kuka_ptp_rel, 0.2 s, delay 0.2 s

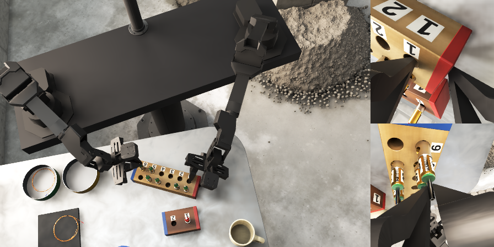R joints 27 15 95 37 53 -70, 448 -158 120, 9 59 -80, -98 18 3, 4. L joints 38 52 45 23 51 -1, 559 0 50, 24 -57 -78, 55 75 -38, 35. Camera 846 -31 1275, -38 5 -92, 33 94 -8

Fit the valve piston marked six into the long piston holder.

R: PTP_REL {A1 0.05, A2 0.08, A3 0.11, A4 0.26, A5 -0.34, A6 -0.21}
R: GRIP(0.0)
L: GRIP(25.2)
